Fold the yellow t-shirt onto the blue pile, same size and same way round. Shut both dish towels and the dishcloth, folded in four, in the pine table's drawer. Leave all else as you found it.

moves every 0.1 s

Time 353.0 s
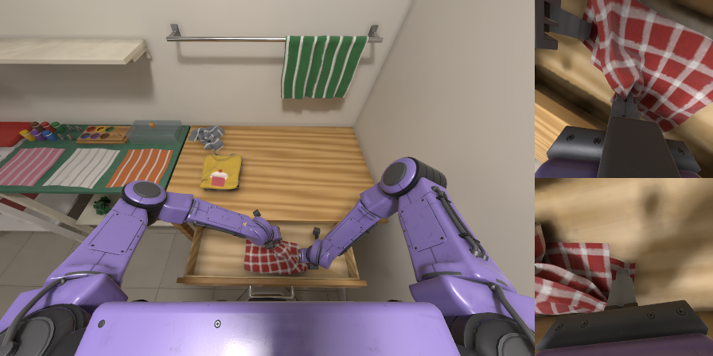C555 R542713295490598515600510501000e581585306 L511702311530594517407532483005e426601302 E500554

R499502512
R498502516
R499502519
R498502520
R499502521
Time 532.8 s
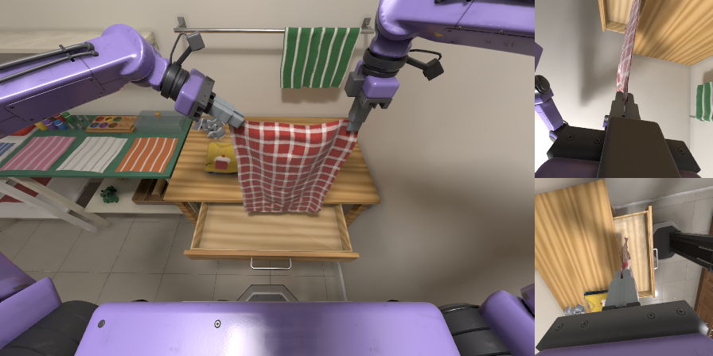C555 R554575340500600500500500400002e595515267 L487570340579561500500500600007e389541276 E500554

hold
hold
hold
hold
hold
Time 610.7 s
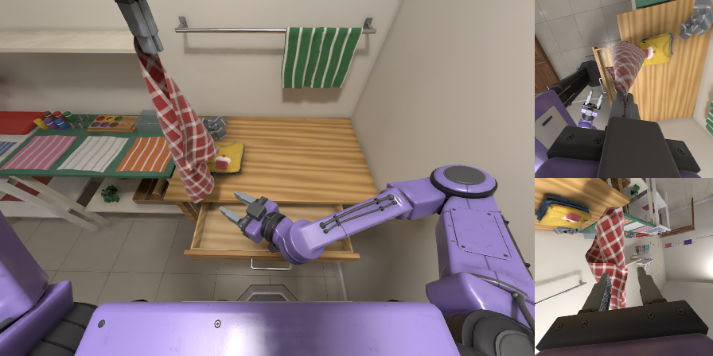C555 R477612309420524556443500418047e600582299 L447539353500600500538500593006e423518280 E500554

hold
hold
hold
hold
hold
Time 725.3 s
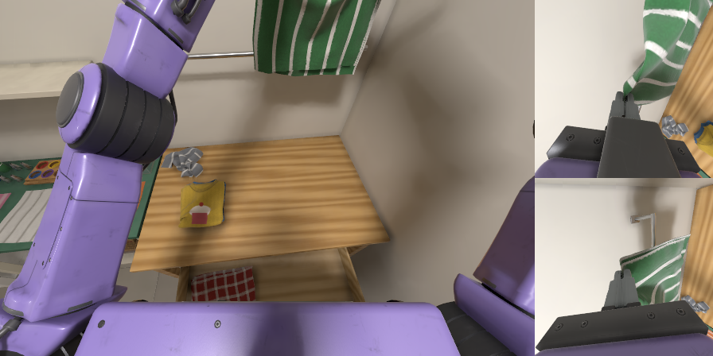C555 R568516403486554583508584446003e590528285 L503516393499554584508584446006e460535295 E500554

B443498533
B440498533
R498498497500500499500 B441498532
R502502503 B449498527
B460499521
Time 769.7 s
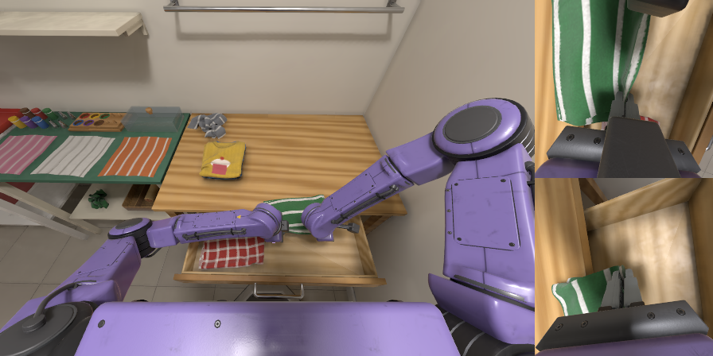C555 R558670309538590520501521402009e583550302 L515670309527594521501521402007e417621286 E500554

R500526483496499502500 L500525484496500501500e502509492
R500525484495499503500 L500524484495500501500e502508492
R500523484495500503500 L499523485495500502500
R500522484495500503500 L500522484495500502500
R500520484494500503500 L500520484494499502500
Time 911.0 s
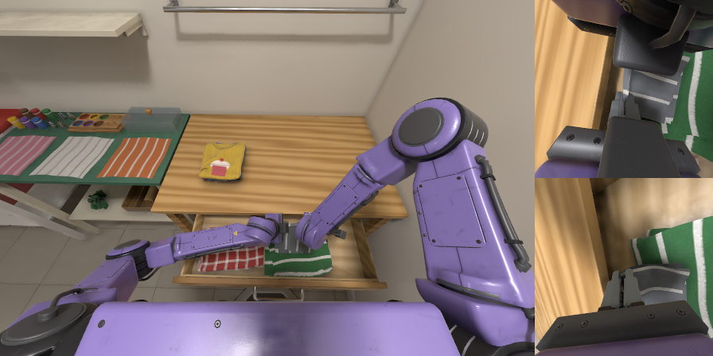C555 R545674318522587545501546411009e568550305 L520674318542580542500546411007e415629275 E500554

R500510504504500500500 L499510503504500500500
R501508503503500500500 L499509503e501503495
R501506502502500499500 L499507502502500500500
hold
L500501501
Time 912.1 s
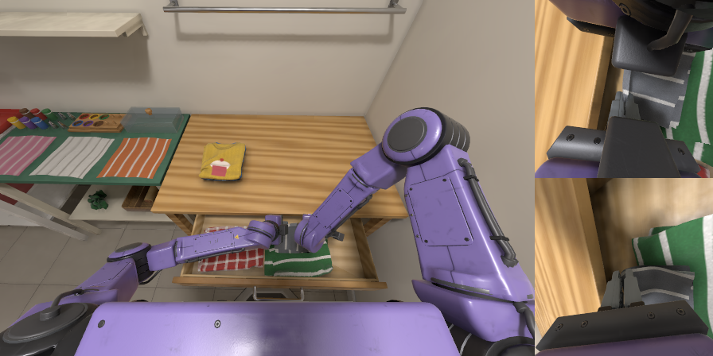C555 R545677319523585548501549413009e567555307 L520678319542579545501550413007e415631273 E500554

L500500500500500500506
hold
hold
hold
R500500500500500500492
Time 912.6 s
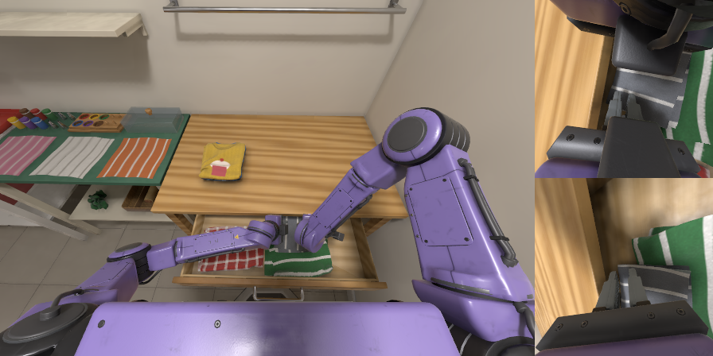C555 R545677319523585548501549413019e567555307 L520678319542579545501550413013e415631273 E500554

hold
hold
R500500500500500500506 L500500499500500500506
hold
hold
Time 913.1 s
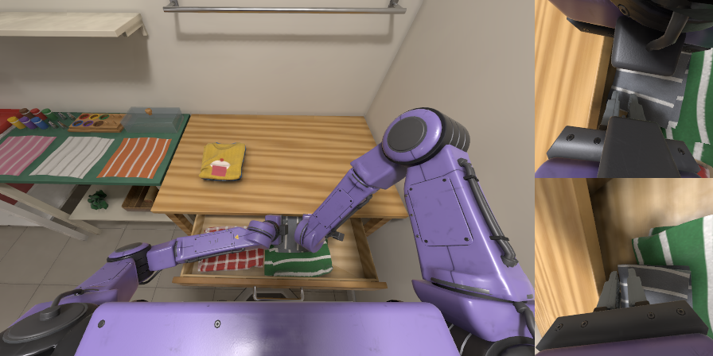C555 R545677319523585548501549413017e567555307 L520678319542579545501550413019e415631273 E500554

hold
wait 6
R500495498499500500500 L500494498499500500500
R500489496497500500500 L500488496497500500500
R500481493495500500500 L500480493495500500500
R500475490494499500503 L500476490493499500503
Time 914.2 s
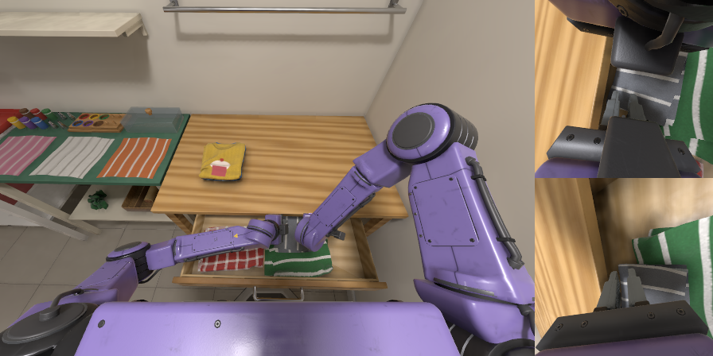C555 R546674318523586546501547412017e568552306 L520675318542580543501548412019e415630274 E500554

R501471489493499500500 L499473489492498500500e501498503
R502470489494498500500 L498472488492496501500e503500502
R505470491494498500500 L497472487493495501500e504501501
R506471491495497500503 L496474487493495501500e504501502
R506475493496498500500 L495478489494495501500
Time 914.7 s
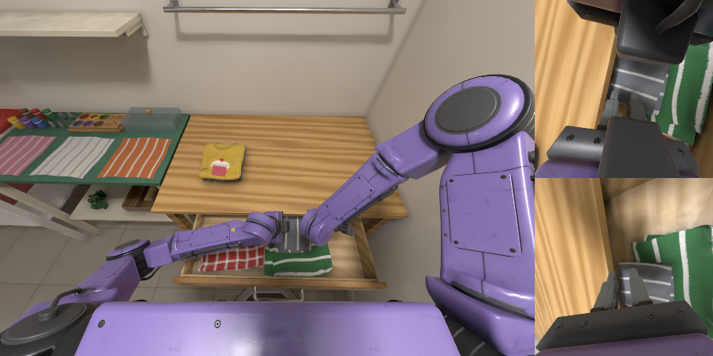C555 R547662314521589539504540408023e573539300 L519664313540584537505538408022e416629275 E500554

R505481495497498500500 L496484491496496501503
R504489497 L497490495
R502495499
hold
L500500500499500500500
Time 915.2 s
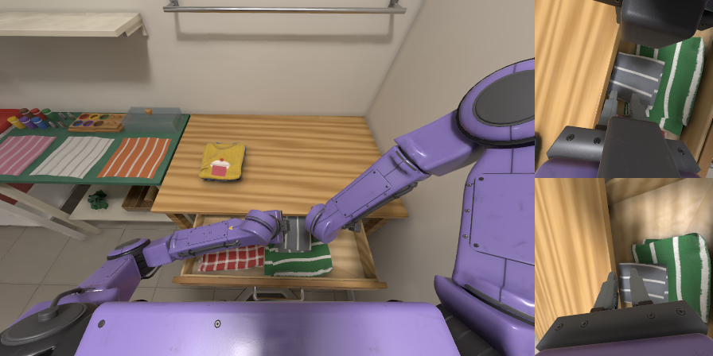C555 R548657313521590537505537407023e576533296 L518659311538585535508535407025e416629276 E500554

hold
hold
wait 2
R500499500
R500496500e501497500 L500501500e500498498
R500492500e501493500 Le500494497
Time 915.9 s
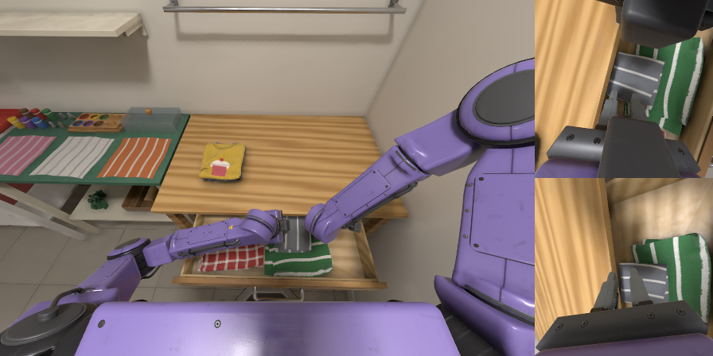C555 R548657313521590537505537407023e576533296 L518660311538586535508534406025e416629276 E500555

R500487500e501488501 Le499489496
R500483499e500484501 Le499485495
R500480500e500480501 Le498482494
R500477500e500477501 Le498479494
R500475500e500475500 Le498478494
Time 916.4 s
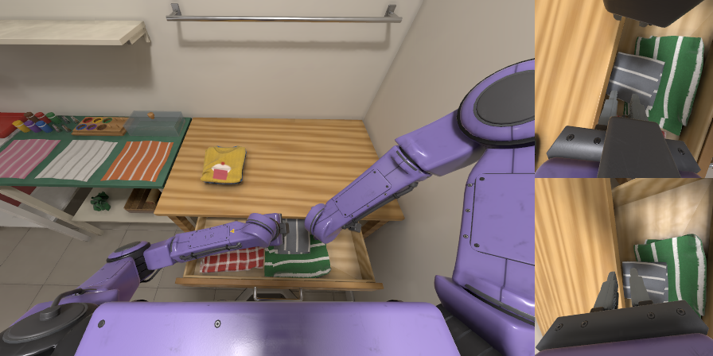C555 R548657313521590537505537407023e576533296 L518667311538586535508534406025e416630274 E500555

R500474500e500474500 Le499477494
R500474500e500474500 Le499477494
R500475500e499474501 Le500477495
R500477500e499477501 Le500479495
R500480500e500480500 L500499500e500482496
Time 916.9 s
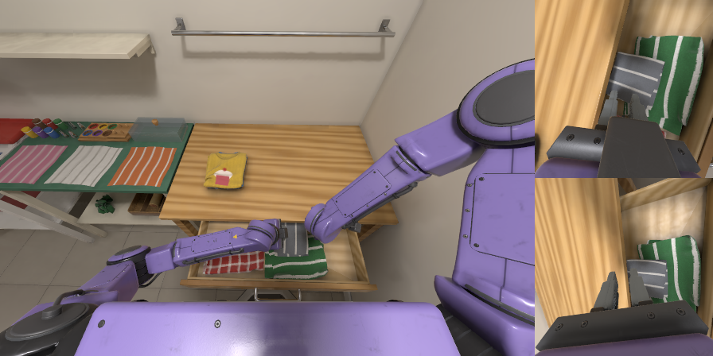C555 R548657313521590537505537407023e576533296 L518677311538586535508534406025e415632272 E500554

R500483500e500484500 Le501486497
R500488500e500488500
hold
R500497500
hold
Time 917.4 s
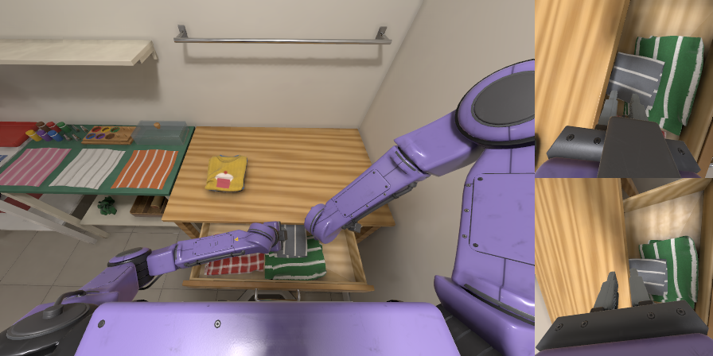C555 R548657313521590537505537407023e576534296 L518682311538586535508534406025e416632271 E500554

hold
L497499492499500502503
L493500482497499505507
L489501469495499508500
L486502461494499511505e502507489
L486502455494499512500e504509486
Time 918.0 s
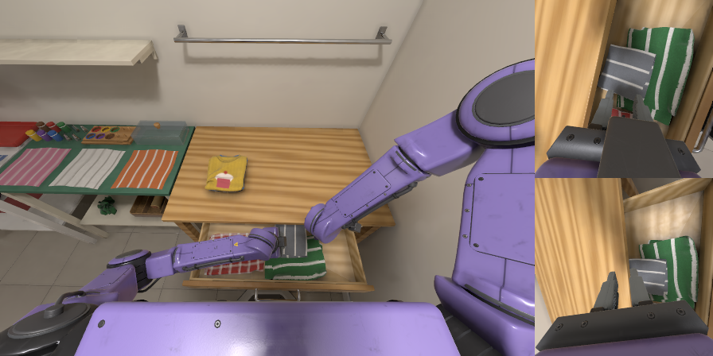C555 R548657313521590537505537407023e576533296 L515682303532590531506531405037e415633269 E500554

L486503452493499513504e507511484
L486503452492499513500e507510483
L485504452491500512504e507510482
L486506451491500512500e507510481
L487508451491500511503e507511480
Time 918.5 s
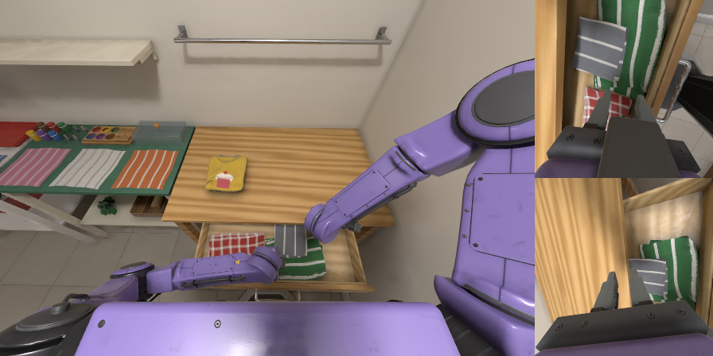C555 R548657313521590537505537407023e576534296 L509684284516596521503521402045e417637262 E500554

L490510451492500511500e509511479
L492511451492500510500e510511478
L495513452494500509500e511510478
L498514454495499507500e510509479
L500513462497499505500e508507483
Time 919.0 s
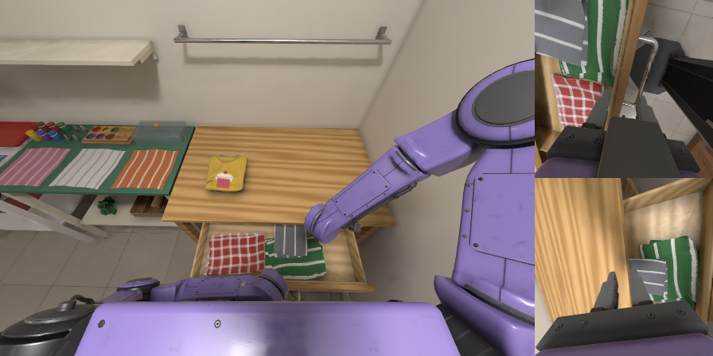C555 R548657313521590537505537407023e576534296 L506689264503599512501512401048e421641253 E500554

L501511471e506505487
L501507483499500502500
L500503492
hold
hold
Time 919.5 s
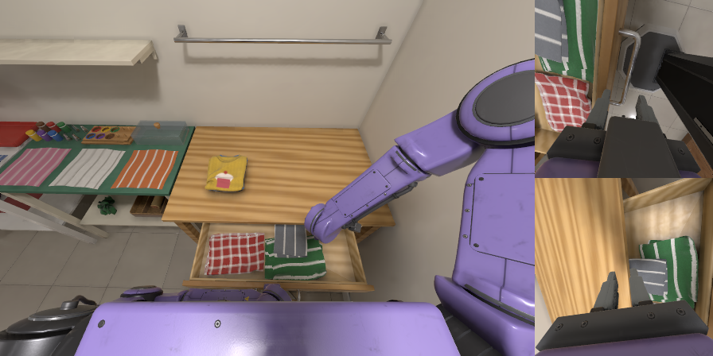C555 R548657313521590537505537407023e576533296 L506691257500599510501510401048e423643250 E500554

L500500500
hold
L500503499500500500495
L500507498501501500500
L500513497501501500491
L500519496502502500500
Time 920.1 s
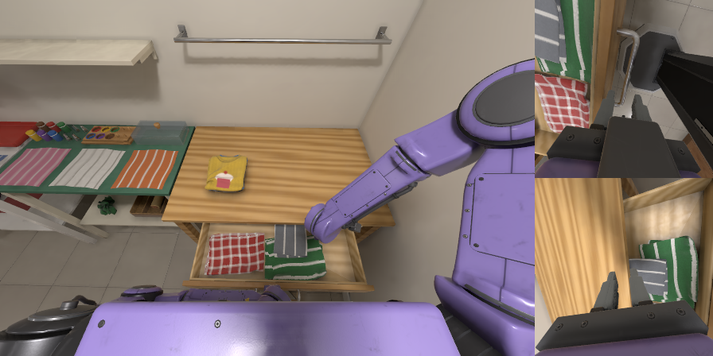C555 R548657313521590537505537407023e576533296 L506693256500599511501511401033e422642250 E500554

L499523497502502500497
L499525498e499499504
L499526500e500499503
L500527502e501499503
L500524503e502499504
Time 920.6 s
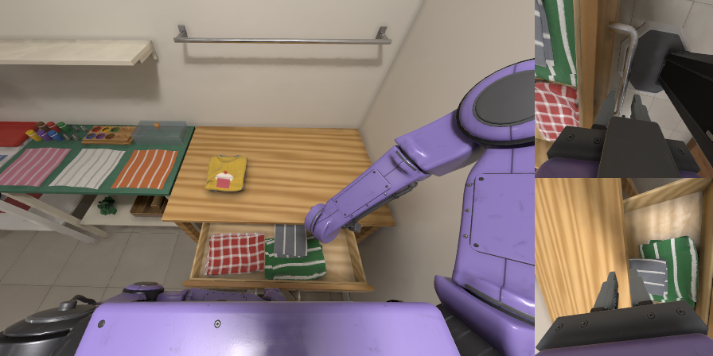C555 R548657313521590537505537407023e576533296 L506703255500599512499512401030e423642252 E500554

L500520503
L500513503
hold
hold
hold
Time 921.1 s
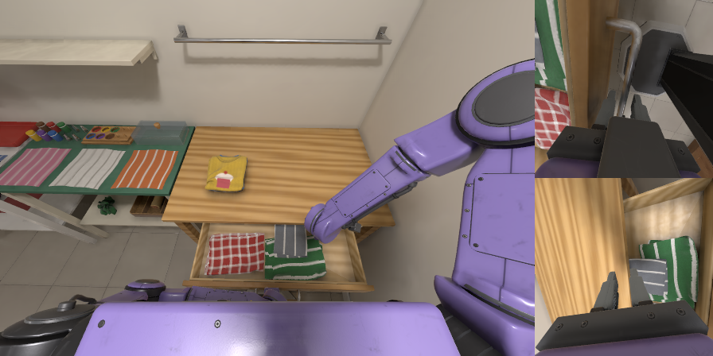C555 R548657313521590537505537407023e576534296 L506709256500599512499512401030e423642253 E500554

hold
L500500500500500500495
hold
L500500500500500500495
hold
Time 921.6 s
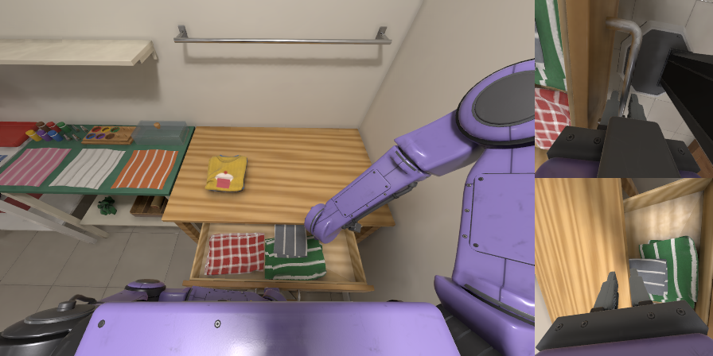C555 R548657313521590537505537407023e576534296 L506709256500599512499512401021e423642254 E500554

L500500500500500500495
hold
L500500500500500500495
hold
L500500499500500500497
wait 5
L500500504501500500500
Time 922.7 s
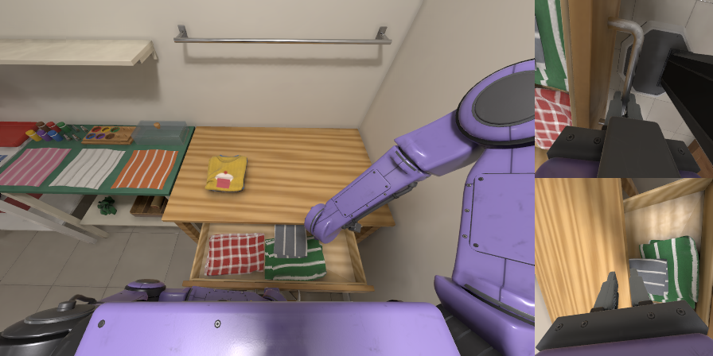C555 R548657313521590537505537407023e576534296 L506709256500599512499512401012e423642253 E500554

L500500510502500500500
L501500518504500500500
L501500525506500500500e501498508
R500500500 L501500529507500500500e501498508
L501500530507500500500e500498509
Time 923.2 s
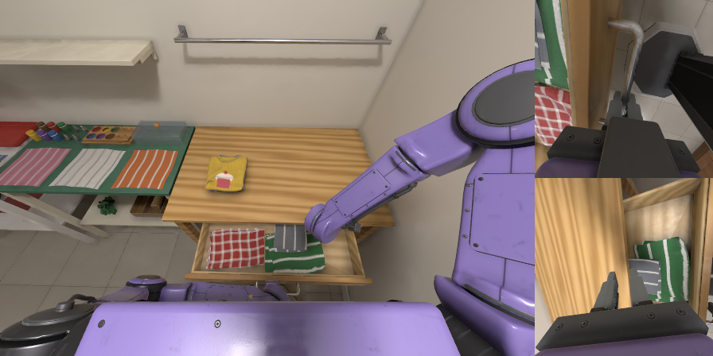C555 R548657313521590537505537407023e576534296 L506709264500598518499518402012e424641256 E500554

L501500530507500500500e501497510
L501500529507500500500e501497510
L501500529507500500497e501497510
L501500529507500500500e501497510
L501500529507500500500e501497510
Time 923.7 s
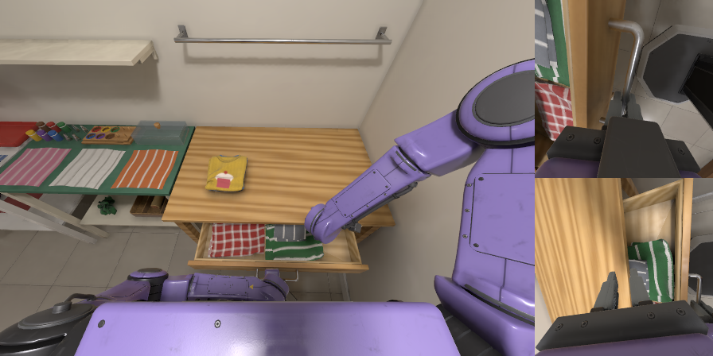C555 R548657313521590537505537407023e576533296 L507709276500596527499527404012e424640260 E500554

L501500529508500500500e501496510
L501500529508501500500e501496510
L501499529508501500500e501496510
L501499529507500500500
L501499529507500500500e502494516
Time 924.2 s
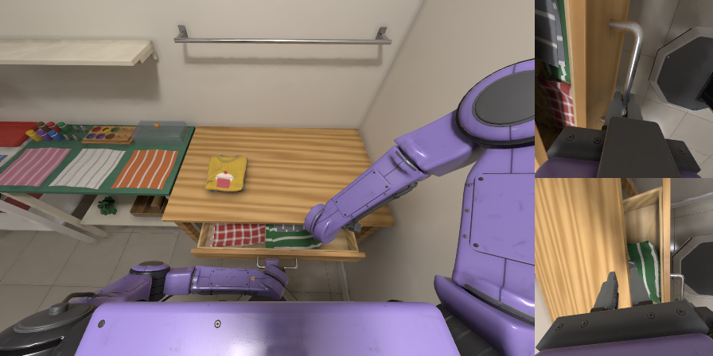C555 R548657313521590537505537407023e576534296 L507709287500593537499537407012e425639264 E500554

L501499529508500500500e503490522
L501499529508500500500e504488526
L500499529508500500500e505487526
L500499529508501500500e505488522
L500499529509501500500e506488521
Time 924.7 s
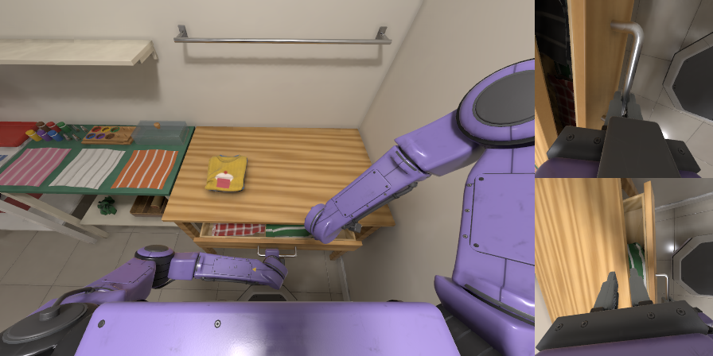C555 R548657313521590537505537407023e576533296 L507709299500589546499546411012e427635273 E500554

L500499529509500500500e507487521
L500499529509500500500e508486523
L500499528508500500500e509485522
L500499524507500500497e509487519
L500500519506500500500e507489514
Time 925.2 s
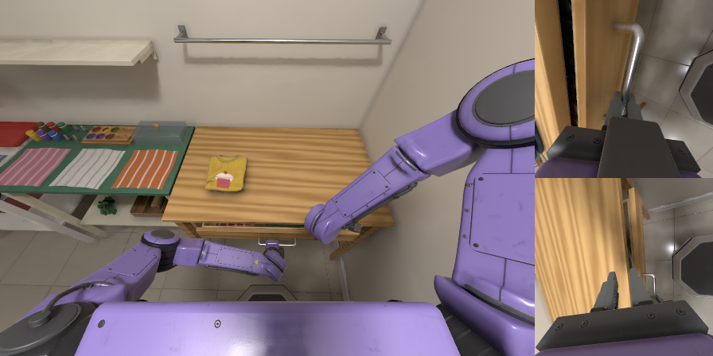C555 R548657313521590537505537407023e576533296 L507708310501583556499556417012e430629282 E500554

L500500511
hold
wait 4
L500500502501500500500
L500500503e503495506
L500500505502500500500e504493509
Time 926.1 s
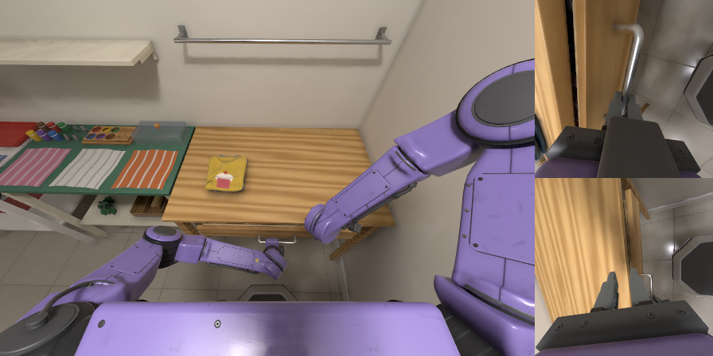C555 R548657313521590537505537407023e576534296 L507709312501581558499558419012e431627284 E500554

L500500507502500500500e505492510
L500500508503500500500e504494507
L500500508
L500500507503500500500
L500500507e504495506
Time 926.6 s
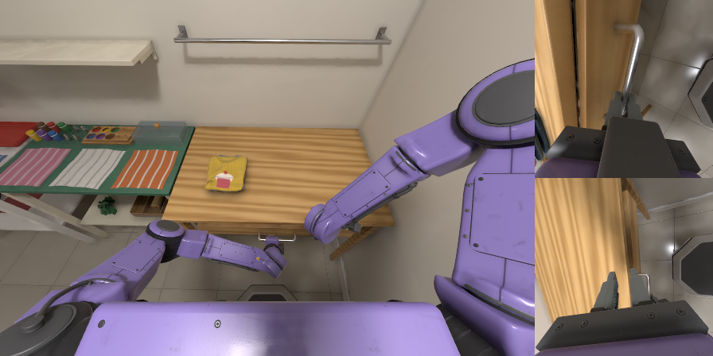C555 R548657313521590537505537407023e576534296 L507708315501580560499560420012e433625287 E500554

L500500507502500500500e505493508
L499500507502500500500e506492509
L499500507502500500500
L499500505
hold
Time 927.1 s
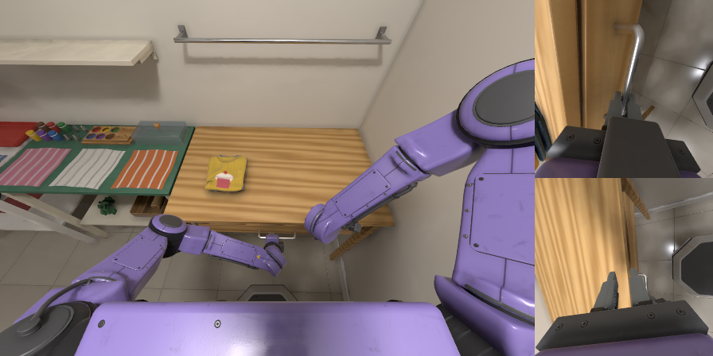C555 R548657313521590537505537407023e576533296 L507708317501578562499562422012e435623290 E500554

L499500502501500500500
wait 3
L499500502
L499500503501500500500
hold
L499500503
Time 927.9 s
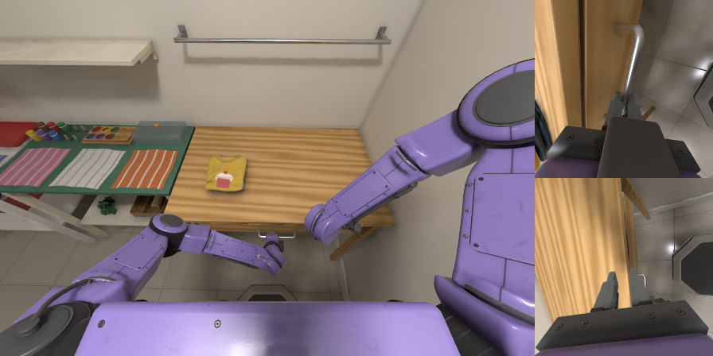C555 R548657313521590537505537407023e576533296 L507708318501578563499563422012e435622290 E500554

L499500503501500500500
hold
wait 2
L499500501
L499500502
L499500503
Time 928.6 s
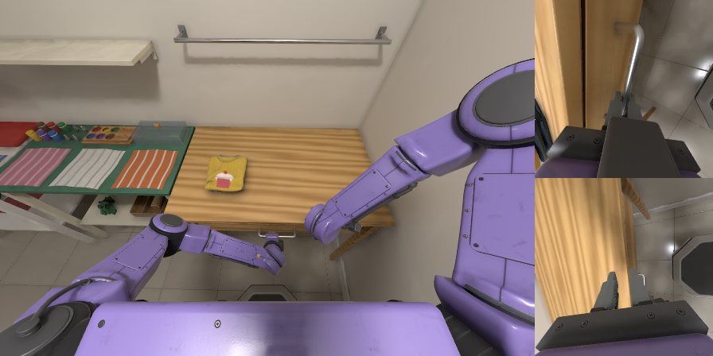C555 R548657313521590537505537407023e576533296 L507708318501577563499563423012e435622290 E500554

hold
hold
L499500502501500501508
L499500502501500501510
L499500501501500501508
L500500498500500500507
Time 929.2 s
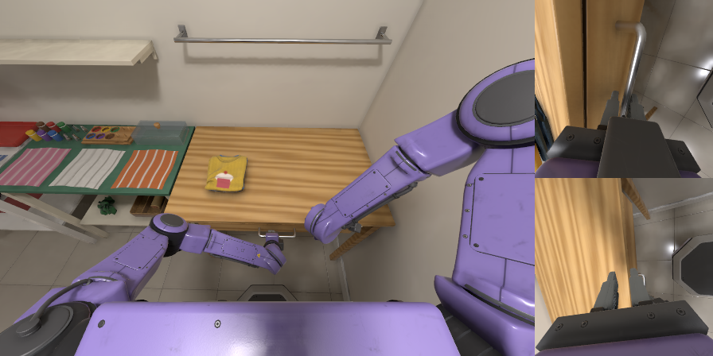C555 R548657313521590537505537407023e576533296 L507708319501577564499564423025e435622290 E500554

hold
hold
L500500498
L500500499
hold
hold
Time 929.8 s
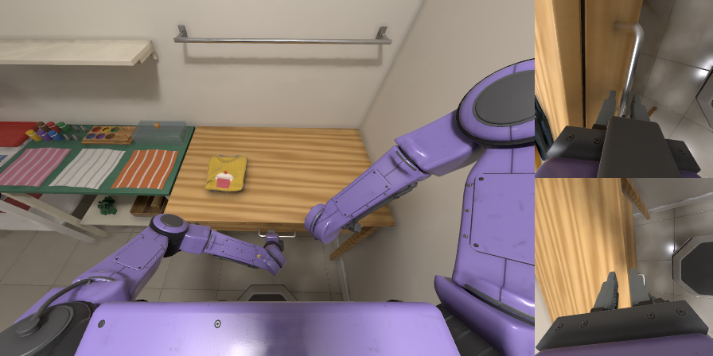C555 R548657313521590537505537407023e576533296 L507708318501577564499564423029e435622290 E500554

R500500500500500500508 L500494496
R500500500500500500522 L500487491
L500479484
R500500500500500500512 L500475478499500500514
L499474472497499500500e487502496
